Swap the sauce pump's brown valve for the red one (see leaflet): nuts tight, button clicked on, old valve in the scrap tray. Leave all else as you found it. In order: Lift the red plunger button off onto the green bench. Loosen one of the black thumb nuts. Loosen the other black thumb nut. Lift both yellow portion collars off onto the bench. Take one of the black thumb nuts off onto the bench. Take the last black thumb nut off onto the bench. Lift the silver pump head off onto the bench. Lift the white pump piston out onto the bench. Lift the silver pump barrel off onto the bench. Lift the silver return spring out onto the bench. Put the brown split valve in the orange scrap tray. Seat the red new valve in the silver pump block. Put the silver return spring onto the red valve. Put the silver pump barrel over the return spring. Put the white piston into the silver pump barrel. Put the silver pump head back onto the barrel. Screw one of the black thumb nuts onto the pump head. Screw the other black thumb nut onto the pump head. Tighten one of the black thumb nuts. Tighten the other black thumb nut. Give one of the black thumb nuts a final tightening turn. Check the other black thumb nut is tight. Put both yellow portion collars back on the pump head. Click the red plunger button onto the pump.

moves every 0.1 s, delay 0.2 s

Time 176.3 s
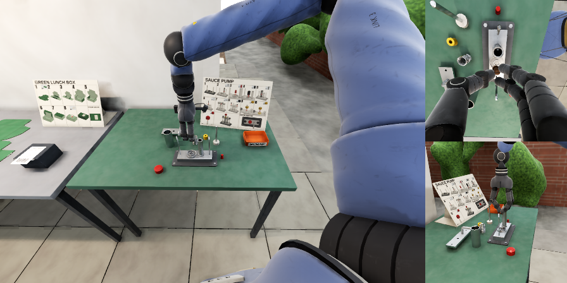C543 R479615385500600500495500400001t500487676i515514679m485507677e581494375

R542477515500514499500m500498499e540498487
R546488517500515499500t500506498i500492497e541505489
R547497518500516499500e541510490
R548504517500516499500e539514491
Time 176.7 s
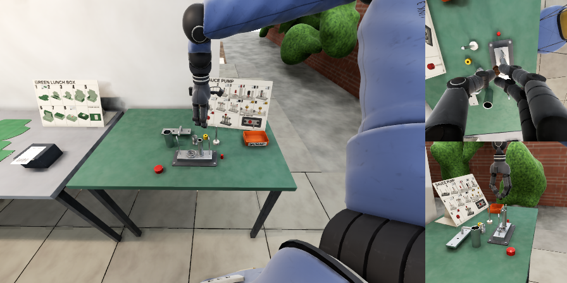C543 R496602392499600500476500403000t500488676i515514678m485506676e597489368

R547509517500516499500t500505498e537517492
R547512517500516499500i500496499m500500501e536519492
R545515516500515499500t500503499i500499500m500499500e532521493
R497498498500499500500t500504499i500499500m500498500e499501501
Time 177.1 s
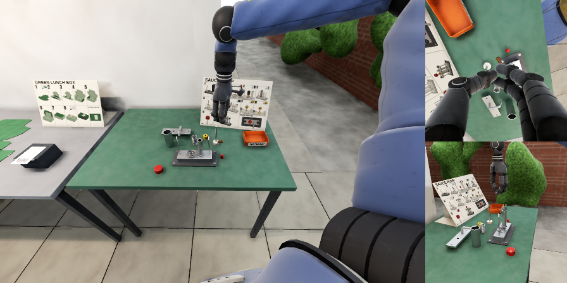C543 R518605400499600500452499412000t500492675i515507676m485506676e615495363

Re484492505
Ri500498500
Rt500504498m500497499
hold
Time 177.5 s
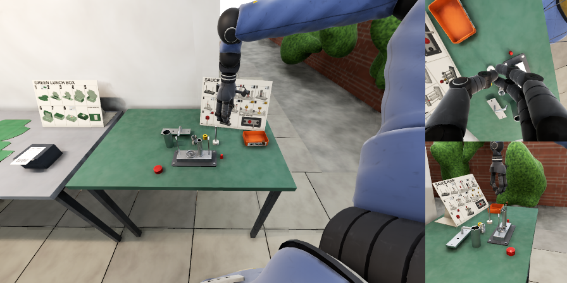C543 R519606401499600499450499413000t500493675i515507676m485506677e619496362

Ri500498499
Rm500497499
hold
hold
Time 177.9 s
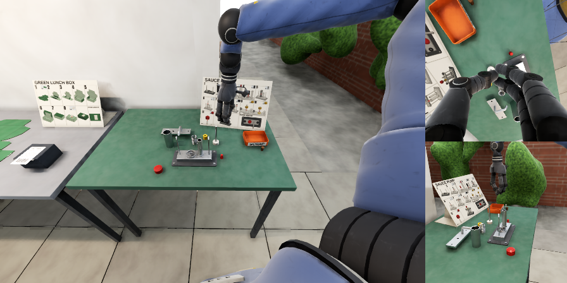C543 R520606401499600499450499413000t500493675i515507676m485506677e619496362

hold
R506502498500503500500
R514507498500507500500t500500499i500501500m500501500
R525514499500511500500t500490501i500510501m500510501
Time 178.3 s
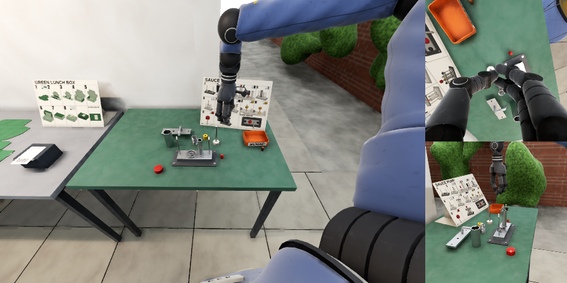C543 R520606401499600499450499413000t500493675i515507676m485506677e619496362

R534519499501515500500t500483502i500516502m500517502
R538521498501517500500t500483502i500516502m500517502e532521489
R538521498500517499500i500510501m500511501
R537520498500517499500
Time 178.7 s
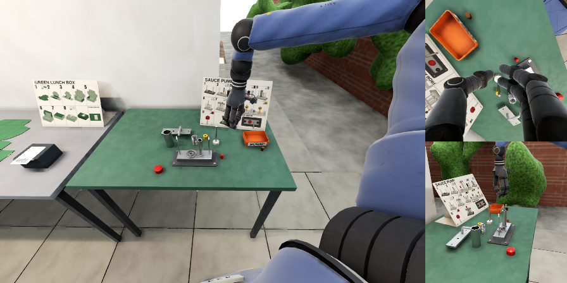C543 R532614401499600500434499425014t500481676i515518678m485517678e629503360

R537521498500517499500
R537522498500516499500
R537522498500517500500e529523484
R537521498501517500500e528522482
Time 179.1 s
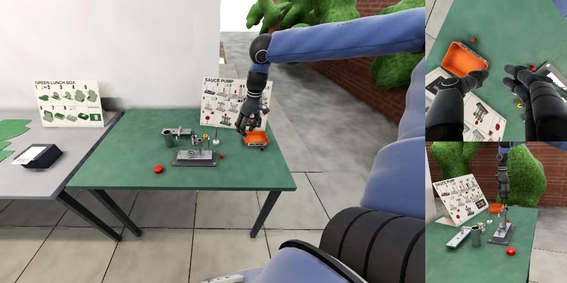C543 R550624401499600500417499445028t500474677i515525678m485525679e642513354

R538521498501517499500
R534519498500515499500
R527515498500512499500
R516508499501507499500
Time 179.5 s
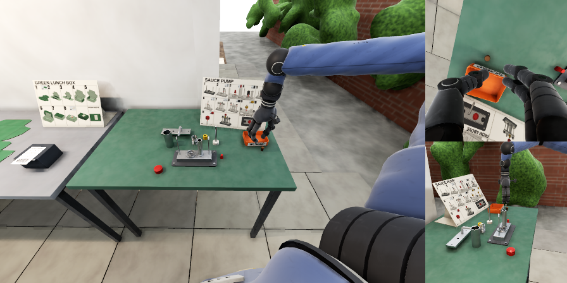C543 R566634401499600500405499468029t500474677i515525678m485525679e655523347

R506502499501503499500
hold
hold
R500498499500500500500
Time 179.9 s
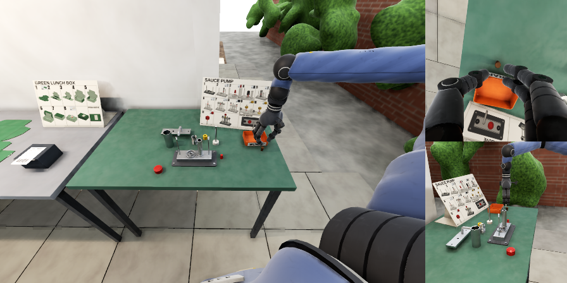C543 R572638401500600500403500477029t500474677i515525678m485525679e660529343

R500499499
hold
hold
hold
